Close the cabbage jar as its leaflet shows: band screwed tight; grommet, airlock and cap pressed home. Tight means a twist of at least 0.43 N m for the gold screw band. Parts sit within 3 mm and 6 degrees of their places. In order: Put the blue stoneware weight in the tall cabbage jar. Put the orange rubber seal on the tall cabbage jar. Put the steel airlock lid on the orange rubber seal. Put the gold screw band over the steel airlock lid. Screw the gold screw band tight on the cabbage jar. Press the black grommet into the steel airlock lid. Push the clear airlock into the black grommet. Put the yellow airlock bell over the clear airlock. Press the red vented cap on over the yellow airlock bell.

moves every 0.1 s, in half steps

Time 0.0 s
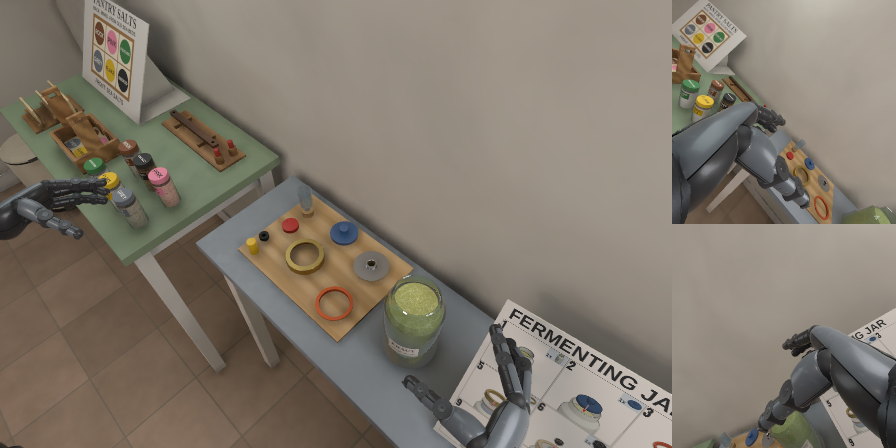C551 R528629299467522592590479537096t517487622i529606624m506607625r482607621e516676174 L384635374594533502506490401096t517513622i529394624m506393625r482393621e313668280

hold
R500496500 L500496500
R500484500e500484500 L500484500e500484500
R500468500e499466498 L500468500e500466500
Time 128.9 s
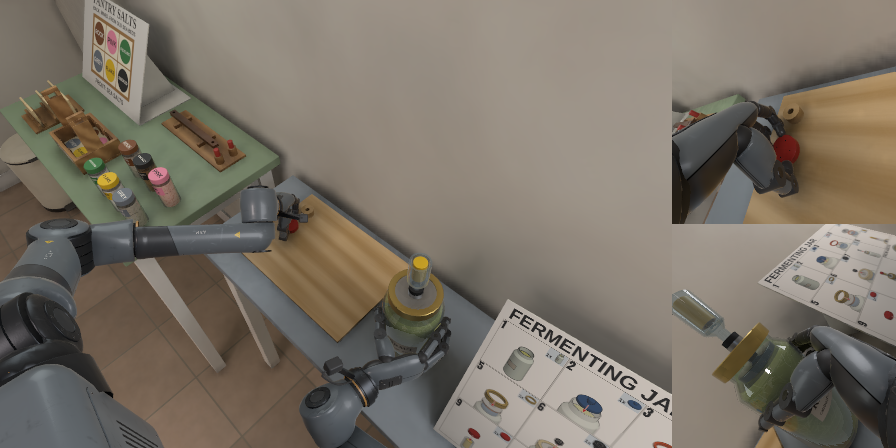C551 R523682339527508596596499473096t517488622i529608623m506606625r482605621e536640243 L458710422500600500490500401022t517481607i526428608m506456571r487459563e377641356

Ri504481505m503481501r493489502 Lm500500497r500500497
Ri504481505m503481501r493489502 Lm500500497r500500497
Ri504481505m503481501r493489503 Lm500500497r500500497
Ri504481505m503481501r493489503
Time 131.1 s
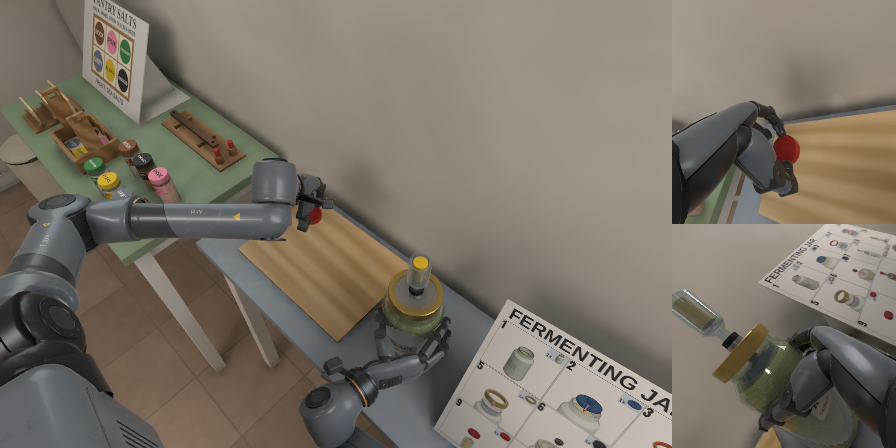C551 R523682339527508596596499473096t517488622i529608623m506606625r482605621e536640243 L478672398499600498478498402022t517480608i526428609m506455563r486457556e383633362

Ri504481505m502481501r493489502 L560420430496510502500
Ri504481505m502481501r493489502 L559420429496510502500e566494521
Ri504481505m502481501r493489502 L560422428497512500500e573490519
Ri504481505m502481501r493489502 L564424426497512500500e581486518
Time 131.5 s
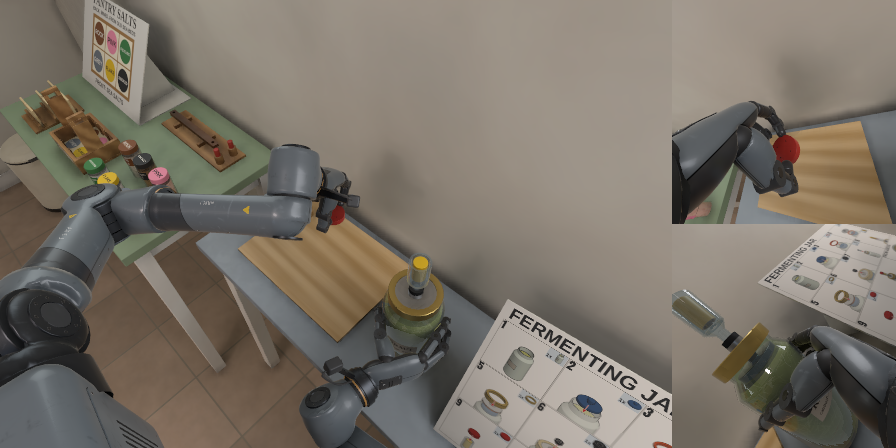C551 R523682339527508596596499473096t517488622i529608623m506606625r482605621e536640243 L491655382499600496471496404022t517480608i526428609m506455563r486457556e396632366

Ri504481505m502481501r493489502 L565428424496510502500e580458522
Ri504481505m502481501r493489502 L564432423497510503500e576424524
Ri504481505m502481501r493489502 L565438421499508502500e573410519
Ri504481505m502481501r493489502 L568444418497508500500e576412508
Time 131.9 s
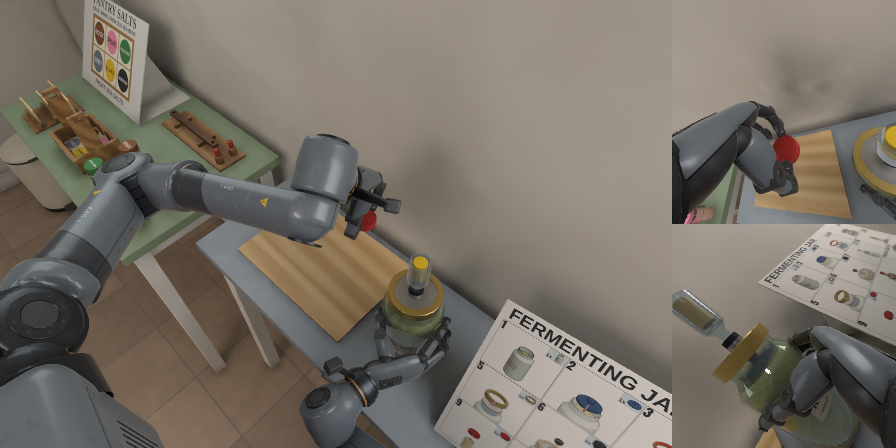C551 R523682339527508596596499473096t517488622i529608623m506606625r482605621e536640243 L505640365497600495464494407022t517480608i526428609m506455563r486457556e414618371

Ri504481505m502481501r493489502 L569456417497508500500e577420498
Ri504481505m502481501r493489503 L568466418497508500500e576428490
Ri504481505m502481501r493489503 L560478430497508500500e564440485
Ri504481505m502481501r493489502 L547490443498508499500e547446484
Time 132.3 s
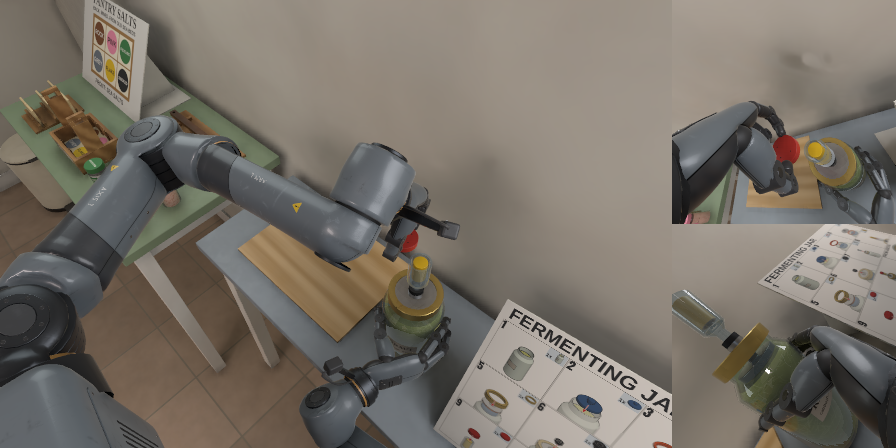C551 R523682339527508596596499473096t517488622i529608623m506606625r482605621e536640243 L519633348496600493459492409022t517480608i526428609m506455563r486457556e431602369

Ri504481505m502481501r493490502 L531510463e527466489
Ri504481505m502481501r493490502 L515522482e512488495
Ri504481505m502481501r493489502 L507518495498500499500e503506500
Ri504481505m502481501r493489502 Le500504500
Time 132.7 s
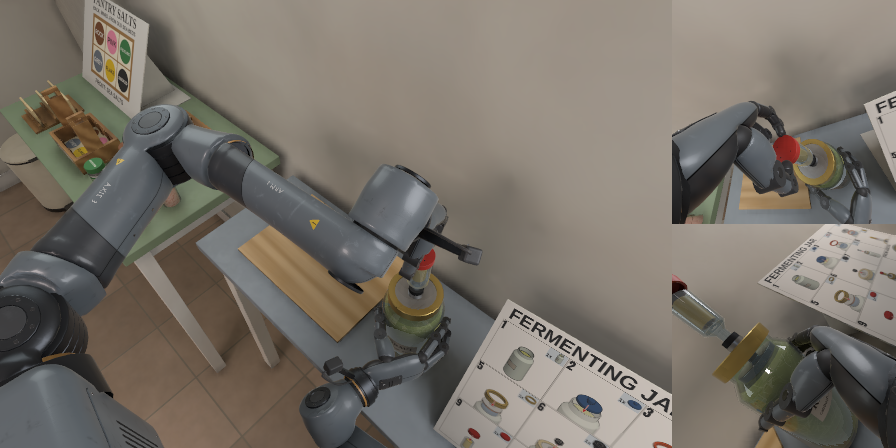C551 R523682339527508596596499473096t517488622i529608623m506606625r482605621e536640243 L524636343496600493457492410022t517480608i526428609m506455563r486457556e435598367

Ri504481505m502481501r493489502 L500502500
Ri504481505m502481501r493489502
Ri504481505m502481501r493489502
Ri504481505m502481501r493489502 L503502500497500500500
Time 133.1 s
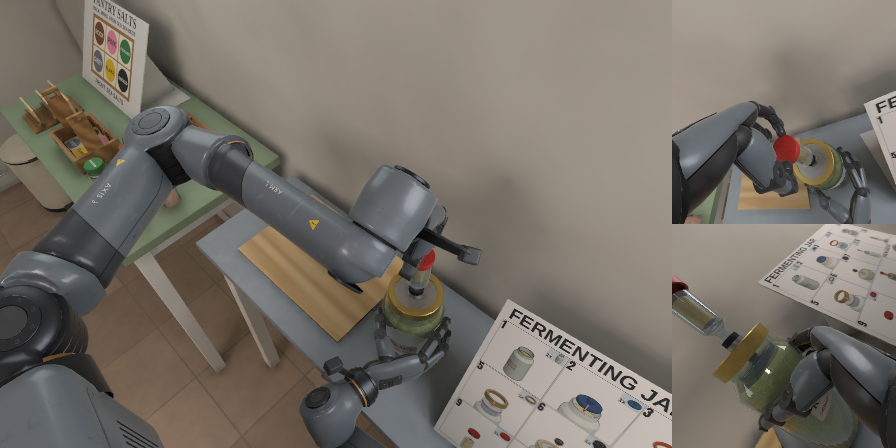C551 R523682339527508596596499473096t517488622i529608623m506606625r482605621e536640243 L524636343496600493457492410022t517480608i526428609m506455563r486457556e435598368

Ri504481505m502481501r493489502 L503504500494500501500
Ri504481505m502481501r493489502 L503506500
Ri504481505m502481501r493489502 L502508501
Ri504481505m502481501r493489503
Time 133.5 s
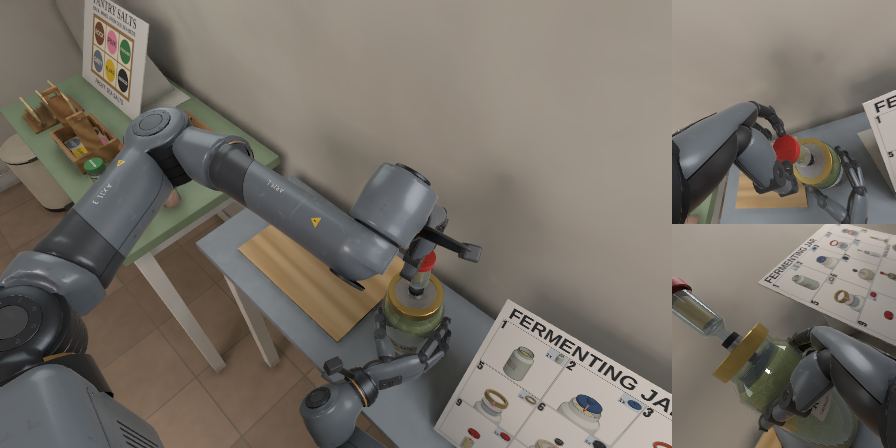C551 R523682339527508596596499473096t517488622i529608623m506606625r482605621e536640243 L524637343496599490457490410022t517480608i526428609m506455563r486457556e434599368

Ri504481505m502481501r493489503
Ri504481505m502481501r493489502
Ri504481505m502481501r493490502
Rt499529502i504481505m502481501r493490502
Ri504481505m502481501r493489502 L501502498
Ri504481505m502480501r493489502 L503502500
Ri504481505m502480501r493489502 L503504500
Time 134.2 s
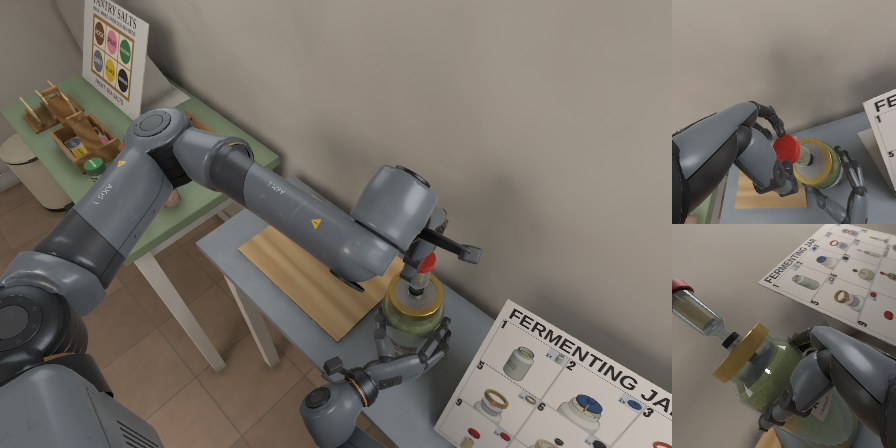C551 R523682339527508596596499473096t517488622i529608623m506606625r482605621e536640243 L524638343496599490457490410022t517480608i526428609m506455563r486457556e435599368

Ri504481505m502481501r493489502 L501506498t503490496i499508498
Ri504481505m502481501r493489502 L500506500
Ri504481505m502481501r493489502 L500504500
Ri504481505m502480501r493489502 L500504500
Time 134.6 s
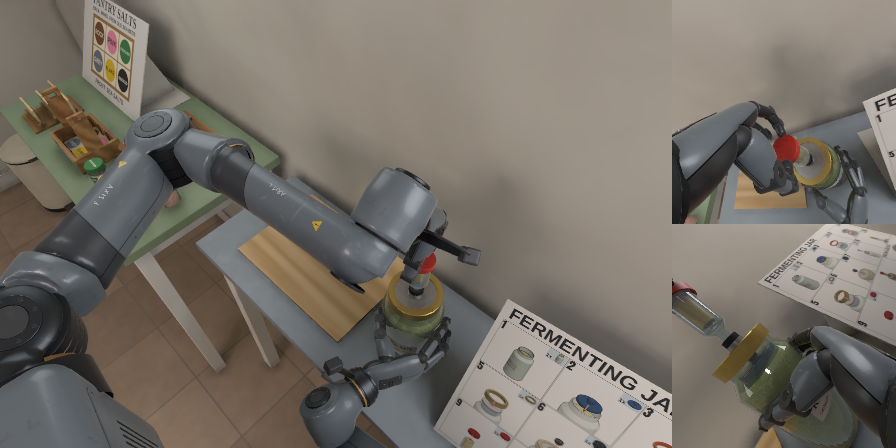C551 R523682339527508596596499473096t517488622i529608623m506606625r482605621e536640243 L524638343496599490457490410022t517480607i526427609m506455563r486457556e435600368

Ri504481505m502480501r493489502 L501506498
R500500500i504481505m502480501r493489502 L501500498
Ri504481505m502480501r493489502
Ri504481505m502480501r493489502
